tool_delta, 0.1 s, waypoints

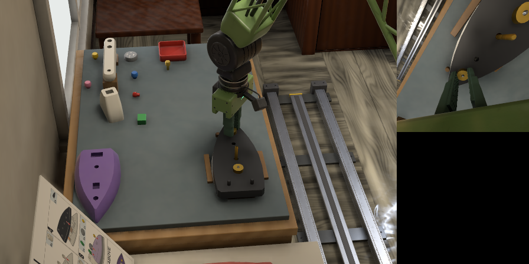R 74 1006 1172, 0 100 0, -51 0 -86, 20. Base. Camera 1054, 0 65 76, 100 0 0

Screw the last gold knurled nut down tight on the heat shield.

R499500499500500497508 B500500500
